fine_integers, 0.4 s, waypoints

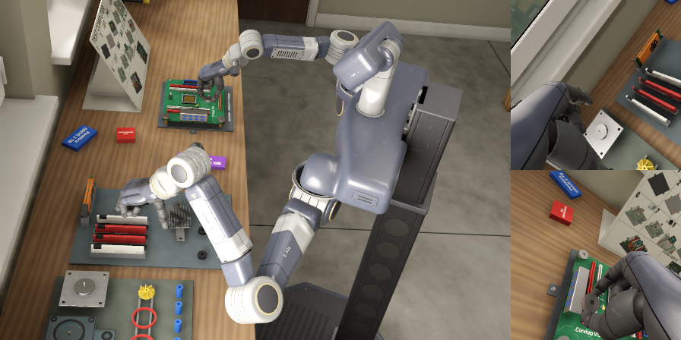R 551 -270 122, 0 1 -100, 98 19 0, 8, tips 16 31 124, 15 64 126, 7 45 63, -10 43 56, -22 42 51. L 431 395 251, 1 1 -100, -100 0 -1, 72, tips 15 13 123, 15 -106 123, 6 -43 74, -10 -40 66, -21 -39 59. Base. Camera -51 1276 1293, 19 -73 -66, -93 -35 11
55088,-27008,12223,-19912,-24211,-37,823,1558,3117,12421,1502,6364,12588,677,4515,6271,-1000,4336,5569,-2166,4153,5113,43117,39534,25132,-22183,22129,-3,7210,1507,1257,12282,1548,-10563,12338,624,-4342,7402,-969,-4028,6556,-2140,-3878,5935,0,0,0

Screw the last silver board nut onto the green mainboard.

59574,-41891,11009,-19748,-24442,16,0,1692,4325,12098,1668,5003,12154,673,4451,6261,-1014,4367,5542,-2126,4151,5117,43127,39511,25131,-22187,22132,-6,7223,1550,1235,12305,1544,-10614,12355,625,-4343,7412,-971,-4032,6571,-2089,-3890,5853,3,12,2
